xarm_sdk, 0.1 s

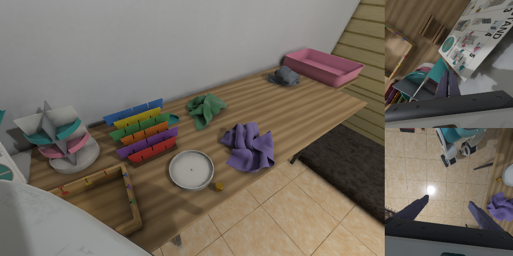R 310 -290 344, 0 0 -100, 58 81 0, 128. L 188 807 265, 0 0 -100, -22 98 0, 4. Base. Camera 143 38 582, 64 33 -69, 46 -89 0
right.set_servo_cartesian([310.2, -290.0, 343.8, 180.0, 0.1, 144.3])
right.set_gripper_position(850)
left.set_servo_cartesian([188.4, 806.9, 264.8, -180.0, 0.1, -167.3])
left.set_gripper_position(24)
base.move(0.0, 0.0, 0.0)

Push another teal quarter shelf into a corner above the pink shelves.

right.set_servo_cartesian([310.3, -290.0, 343.7, 180.0, 0.1, 144.3])
left.set_servo_cartesian([195.1, 809.2, 260.8, -180.1, 0.1, -167.3])
left.set_gripper_position(0)
base.move(-0.1, 0.0, 0.0)
